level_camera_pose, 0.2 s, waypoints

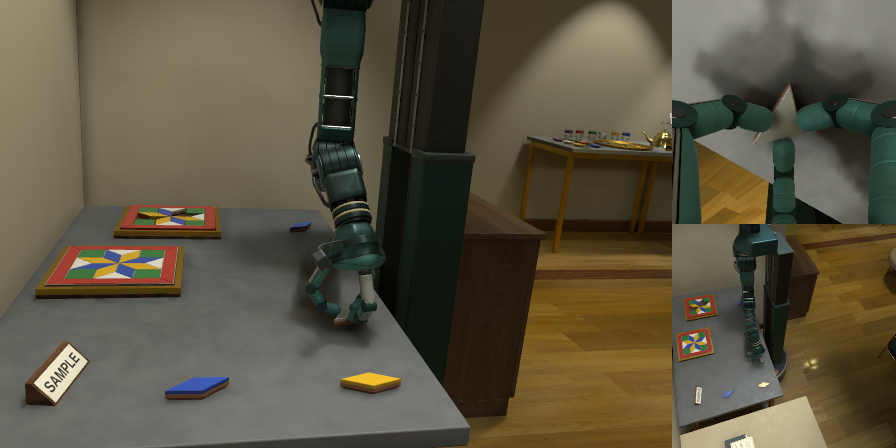R 49 405 903, 0 100 0, -44 0 90, 23, tips 0 -19 135, 17 10 135, -17 10 136. Base. Camera 419, 2 27 96, 100 -7 0
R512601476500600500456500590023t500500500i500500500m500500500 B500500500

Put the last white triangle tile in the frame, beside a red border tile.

R511597476500600500457500590008t500505497i493497496m507496496
